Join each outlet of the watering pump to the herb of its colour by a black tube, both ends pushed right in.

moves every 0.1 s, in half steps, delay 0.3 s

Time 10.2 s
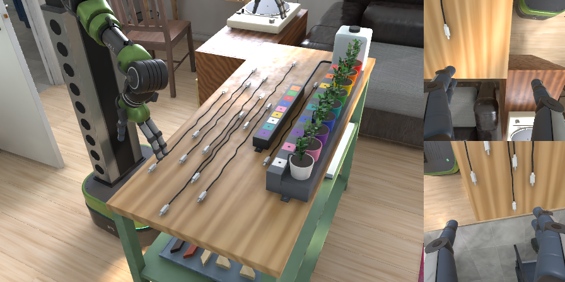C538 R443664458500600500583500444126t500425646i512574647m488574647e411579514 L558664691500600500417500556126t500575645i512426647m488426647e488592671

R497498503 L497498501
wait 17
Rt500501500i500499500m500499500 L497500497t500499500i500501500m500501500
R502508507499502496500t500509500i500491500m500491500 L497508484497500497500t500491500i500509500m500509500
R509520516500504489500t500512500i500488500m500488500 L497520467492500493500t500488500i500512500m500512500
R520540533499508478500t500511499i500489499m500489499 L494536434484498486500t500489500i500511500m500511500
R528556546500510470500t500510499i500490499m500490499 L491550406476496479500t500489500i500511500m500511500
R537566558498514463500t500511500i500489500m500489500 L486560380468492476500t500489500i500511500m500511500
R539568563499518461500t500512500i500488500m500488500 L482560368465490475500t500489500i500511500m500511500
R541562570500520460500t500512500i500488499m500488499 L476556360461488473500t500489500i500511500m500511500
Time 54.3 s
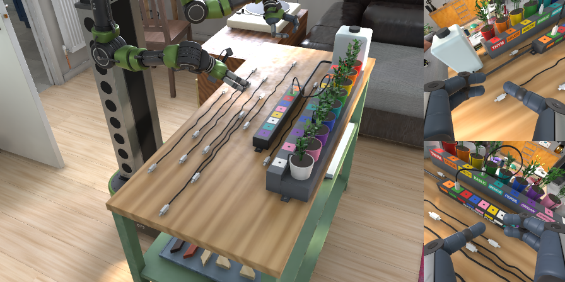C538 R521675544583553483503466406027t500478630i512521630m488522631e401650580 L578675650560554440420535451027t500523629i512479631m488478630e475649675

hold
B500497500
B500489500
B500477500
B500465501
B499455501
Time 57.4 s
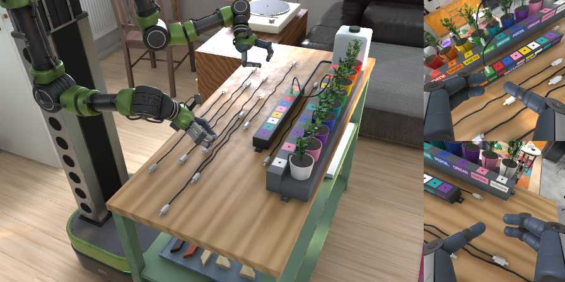C538 R497682478572566479490480402027t500478630i512521630m488522631e378650509 L542675586560554441420535451027t500523629i512479631m488478630e439649611

R614514537549548535500
R609510546545546533500
R594518540539536533500
R576534530533526531500
R555552511528516529500
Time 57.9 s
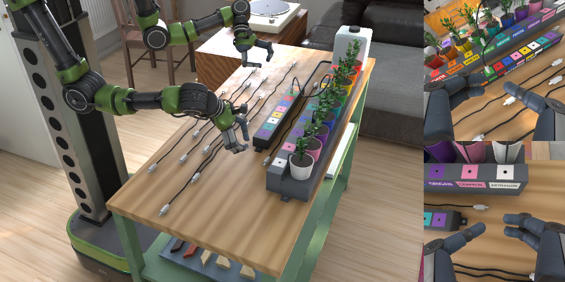C538 R520688482547587484460505409027t500478630i512521630m488522631e404644501 L543675586560554441420535451027t500523629i512479631m488478630e439649611

R537564498522508527500
R520558492517504523500
R509544493513502517500
R501526496509500510500
hold
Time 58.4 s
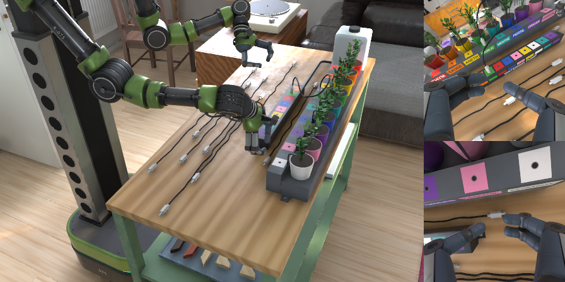C538 R531698486526596497447511416027t500478630i512521630m488522631e425633496 L543675586560554441420535451027t500523629i512479631m488478630e439649611

hold
R496500499
hold
hold
R503510499502500505500
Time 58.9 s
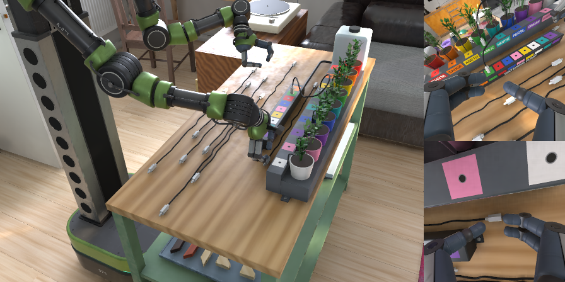C538 R532702485522598500446512416027t500478630i512521630m488522631e429630494 L542675586560554441420535451027t500523629i512479631m488478630e439649611

R504520499504500508500
R506528500504500508500
R502530501
R497528501
R496524501t500502500i500498500m500497500
R496516501t500505498i500497499m500497499
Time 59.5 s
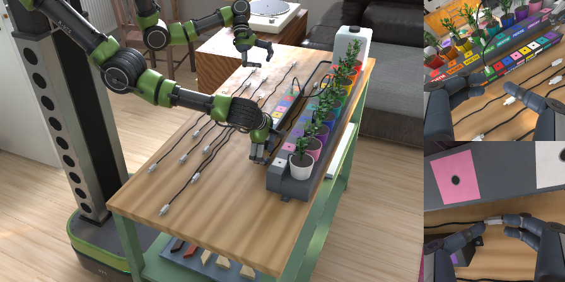C538 R533706485518598502446512417027t500478630i512521630m488522631e434625493 L543675586560554441420535451027t500523629i512479631m488478630e439649611

Rt500502500i500498500m500498500
Rt500505498i500497499m500496499
R496502499t500499501i500500501m500500501
hold
Rt500497502
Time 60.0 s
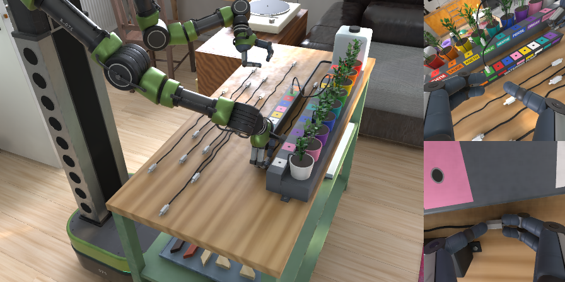C538 R533709486518598502446512417021t500481629i512519630m488519630e436624492 L542675586560554441420535451027t500523629i512479631m488478630e439649611

R496502499
Rt500498502
hold
hold
R494502498m500500499
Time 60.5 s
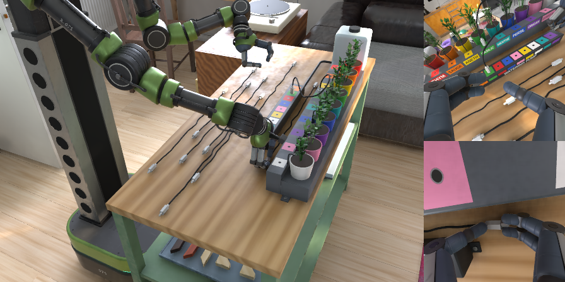C538 R533709485518598502446512417022t500480629i512519631m488519631e436623492 L542675586560554441420535451027t500523629i512479631m488478630e439649611

R490500492t500499501
R485500484
R478500473500502500500
R467502461500504500500
R456504452t500501500
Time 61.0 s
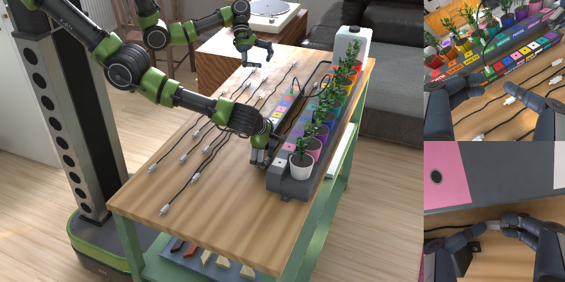C538 R533709485518598502446512417024t500478630i512519631m488519630e436624492 L543675586560554441420535451027t500523629i512479631m488478630e439649611

R444502448499506502500t500502500
R436502447499510502500
R431502450499512502500t500503500
R428502451499514502500t500503499
R428502451499516502500
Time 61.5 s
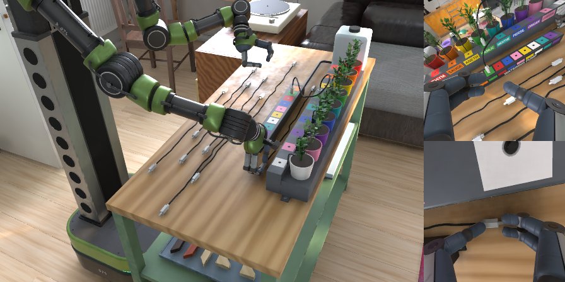C538 R525708476519598502443512418024t500478630i512519631m488519630e428630490 L543675586560554441420535451027t500523629i512479631m488478630e439649611

R428502451500516500500
R428502451500516500500
R428502453500516500500
R428502453499514502500
R430502453499510502500
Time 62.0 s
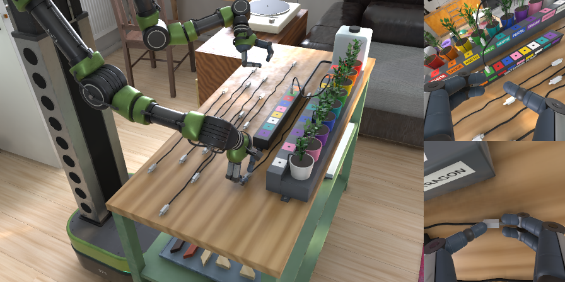C538 R513709467519598500435512425022t500480629i512519631m488519630e415638490 L542675586560554441420535451027t500523629i512479631m488478630e439649611

R430502453
R430502452
R428502453
R428502453
R433502457
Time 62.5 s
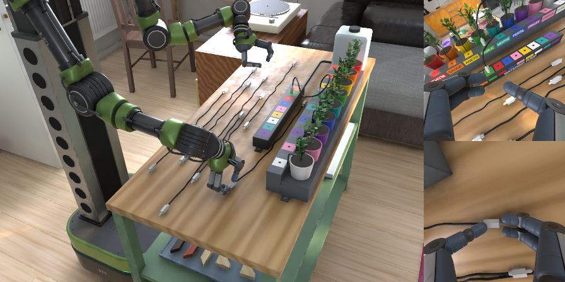C538 R499709456518598499431512429022t500480629i512519631m488519630e405642491 L542675586560554441420535451027t500523629i512479631m488478630e439649611

R441502462
R453502470
R464502476
R474502484
hold
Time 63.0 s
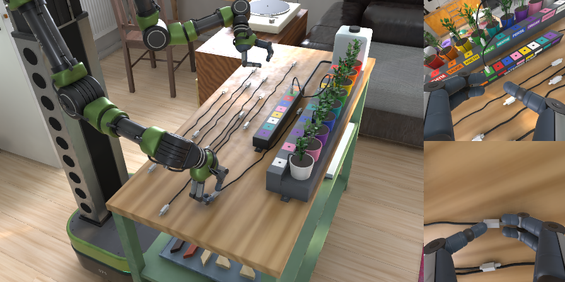C538 R488709449518598499431512429022t500480629i512519631m488519630e399644490 L542675586560554441420535451027t500523629i512479631m488478630e439649611

hold
hold
hold
hold
Rt500497500i500502500m500503500
hold
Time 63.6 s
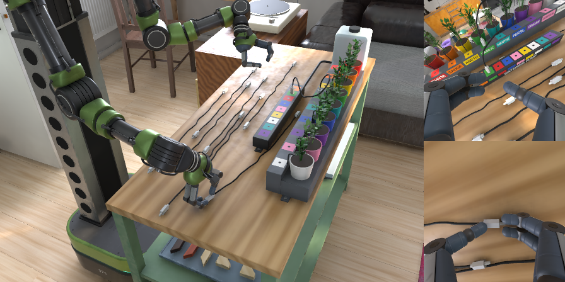C538 R486708447518598499431512429022t500480629i512519631m488519630e398645490 L542675586560554441420535451027t500523629i512479631m488478630e439649611

Rt500497500
hold
R497500501t500498501
R497498501
R497496501
R497488501498500499500
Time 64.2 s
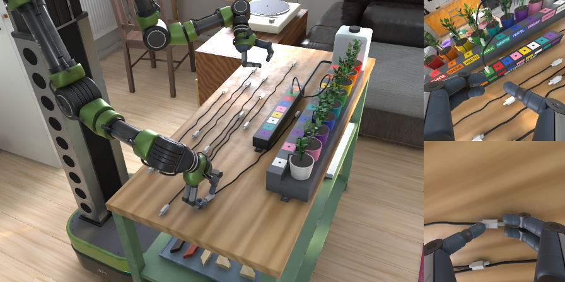C538 R485709447518598499431512429027t500477629i512521631m488522630e397645490 L542675586560554441420535451027t500523629i512479631m488478630e439649611

R495474502497502497500
R492456504494502494500
R487444506491502490500t500501500
R487444508490500488500
R487454508489500490500
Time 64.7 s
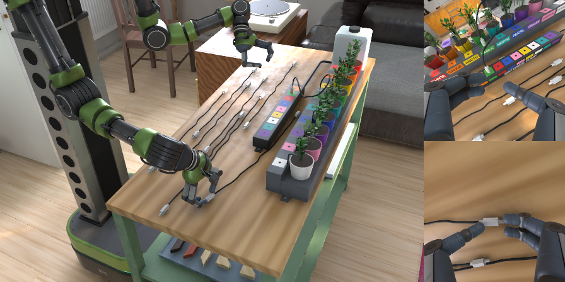C538 R485706447519598497430512429028t500476630i512521631m488522630e396645491 L543675586560554441420535451027t500523629i512479631m488478630e439649611

R490470505
hold
hold
R497498501
R497498501
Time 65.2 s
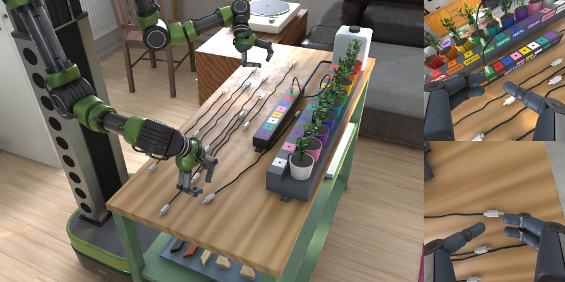C538 R483698448525597492431512429027t500477630i512521631m488522630e391647496 L542675586560554441420535451027t500523629i512479631m488478630e439649611

hold
hold
B500492500
B500477499
B500461498
B501450497
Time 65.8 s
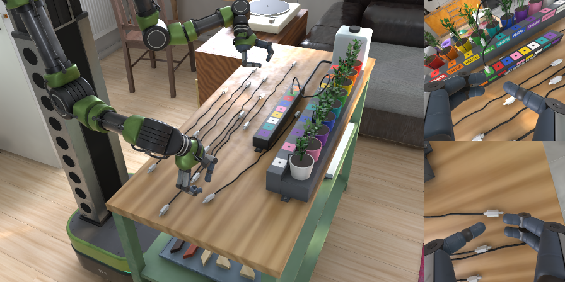C538 R483697448525597491431511429027t500477630i512521631m488522630e390647495 L542675586560554441420535451027t500523629i512479631m488478630e438649610

B501443497
B501440497
B500442497
B500449497
B500459498
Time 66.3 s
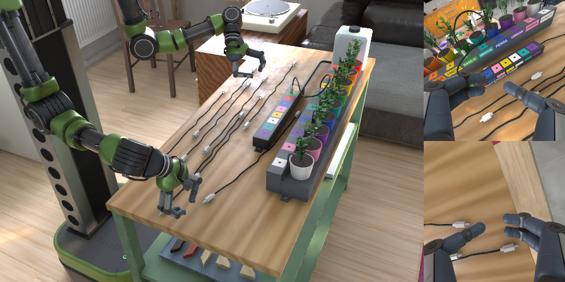C538 R469698422525596492430512429027t500477630i512521631m488522630e378647472 L530674559559554440420535452027t500523629i512479631m488478630e427649586

B500473499
B500488500
hold
hold
hold
